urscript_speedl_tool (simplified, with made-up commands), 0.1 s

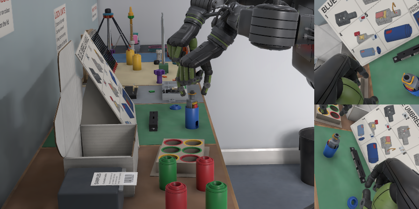R 79 347 1611, 0 100 0, -71 0 -70, 0, tips 17 38 106, 19 56 107, 6 43 74, -10 40 66, -21 39 59. L 89 356 1360, -3 100 0, 98 3 21, 26, tips 15 -18 124, 16 -75 126, 6 -43 74, -10 -41 66, -21 -39 59. Base. Camera 486, -1 28 96, 100 2 0

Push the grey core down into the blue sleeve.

right: speedl(in_tool([0.000, 0.000, 0.000, 0.00, 0.00, 0.00]), a=5)
right: rq_move(254)
right: set_thumb([0.000, 0.000, 0.000])
right: set_index([0.000, 0.000, 0.000])
right: set_middle([0.000, 0.000, 0.000])
right: set_ring([0.000, 0.000, 0.000])
right: set_little([0.000, 0.000, 0.000])
left: speedl(in_tool([-0.020, -0.008, 0.027, -0.01, -0.18, 0.71]), a=5)
left: rq_move(186)
left: set_thumb([0.000, 0.000, 0.000])
left: set_index([0.000, 0.000, 0.000])
left: set_middle([0.000, 0.000, 0.000])
left: set_ring([0.000, 0.000, 0.000])
left: set_little([0.000, 0.000, 0.000])
set_base([0.000, 0.000, 0.00])
